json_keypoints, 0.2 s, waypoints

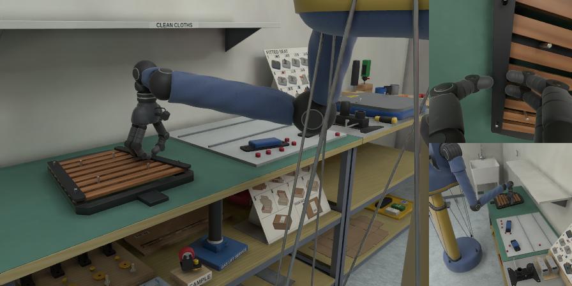R 665 -326 798, 1 0 -100, 32 95 0, 22, tips 0 -25 159, 15 20 160, -15 20 160. Base. Camera 82 763 1199, 30 -91 -28, -95 -32 0
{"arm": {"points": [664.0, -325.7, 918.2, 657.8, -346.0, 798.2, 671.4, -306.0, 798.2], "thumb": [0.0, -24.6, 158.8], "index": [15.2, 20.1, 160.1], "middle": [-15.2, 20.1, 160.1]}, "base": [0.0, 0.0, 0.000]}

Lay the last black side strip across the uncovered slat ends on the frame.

{"arm": {"points": [664.1, -325.9, 918.3, 660.4, -339.4, 798.3, 669.3, -313.2, 798.3], "thumb": [0.0, -18.6, 155.9], "index": [15.2, 16.5, 158.5], "middle": [-15.2, 16.5, 158.5]}}
